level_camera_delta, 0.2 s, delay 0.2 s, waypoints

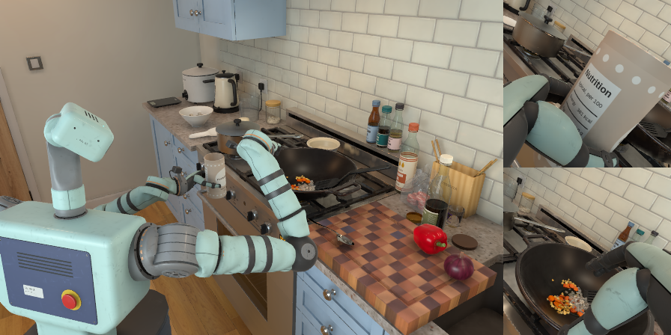R 27 497 1068, -10 87 49, 61 -33 72, 81, tips 12 -10 103, 18 86 105, 3 89 106. L -125 582 1111, 98 21 -4, -3 -1 -100, 52, tips 12 -7 104, 18 -71 105, 4 -73 105. Camera 721, -1 44 90, 100 3 0

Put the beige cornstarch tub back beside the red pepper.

R422475514489482529500t500500500i500503499m500500500 L499500500500500500486t501483499i499510499m500507499
